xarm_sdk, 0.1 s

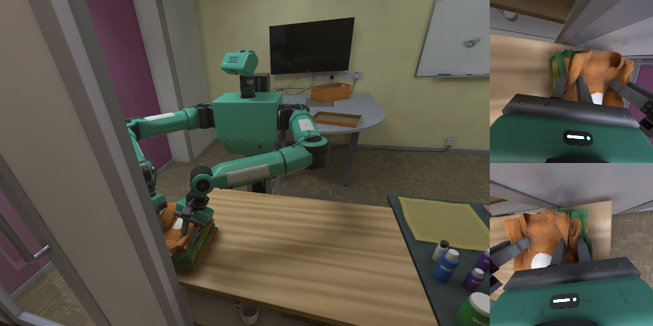R 729 -156 904, 29 26 -92, 9 -96 -25, 22. L 734 -33 906, 30 -26 -92, -8 -96 25, 22. Base. Camera 1183 331 1458, -83 -28 -48, -28 96 -7
right.set_servo_cartesian([728.8, -155.6, 904.2, -165.0, -17.7, 0.8])
right.set_gripper_position(171)
left.set_servo_cartesian([734.1, -33.1, 905.7, 164.6, -18.0, 0.2])
left.set_gripper_position(172)
base.move(0.0, 0.0, 0.0)

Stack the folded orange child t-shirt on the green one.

right.set_servo_cartesian([729.0, -159.1, 903.9, -165.0, -17.7, 0.8])
right.set_gripper_position(233)
left.set_servo_cartesian([733.8, -30.1, 905.4, 164.6, -18.0, 0.1])
left.set_gripper_position(341)
base.move(0.0, -0.1, 0.0)
